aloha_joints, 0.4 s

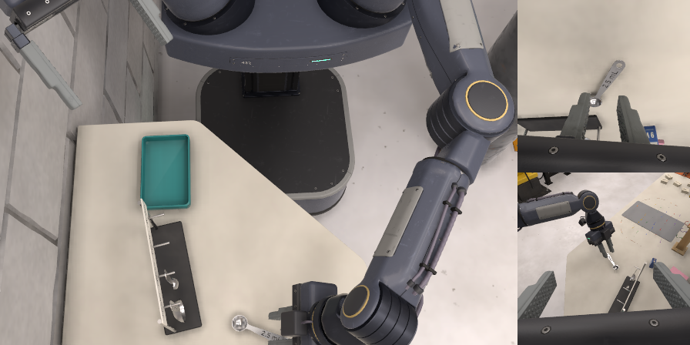R joints 22 -19 12 108 33 56 107, 410 -217 414, 64 51 -58, 67 -73 10, 110. L joints 4 91 78 36 -71 79 -65, 656 -53 51, -3 -50 -86, 100 -7 0, 30. Torso joints 543. Camera 724 -87 901, -36 2 -93, 5 100 0
[0.076, 1.587, 1.361, 0.627, -1.239, 1.375, -1.126, 0.27, 0.387, -0.331, 0.205, 1.880, 0.569, 0.969, 1.863, 1.00, 0.543]

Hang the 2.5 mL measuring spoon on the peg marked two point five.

[0.057, 1.601, 1.360, 0.577, -1.233, 1.388, -1.177, 0.27, 0.387, -0.330, 0.205, 1.879, 0.569, 0.969, 1.863, 1.00, 0.543]
